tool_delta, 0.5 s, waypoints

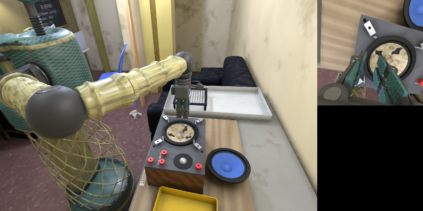R 72 489 660, -1 100 -7, -28 -7 -96, 27. Base. Camera 1551, -5 56 83, 100 8 0

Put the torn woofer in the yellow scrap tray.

R493490512500500494500 B500500500
